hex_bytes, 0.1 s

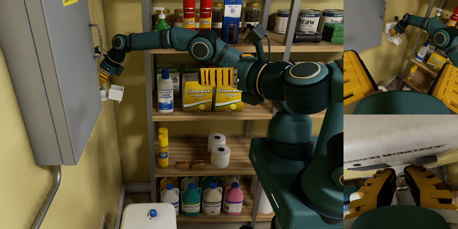R -310 417 1097, -57 82 -1, -2 0 100, 12. L 108 187 572, -59 8 81, 80 -7 59, 87. Camera 1546, 0 47 88, 100 0 0

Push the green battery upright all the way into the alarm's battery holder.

7EC7FF81C800800800E43800800800800800800009
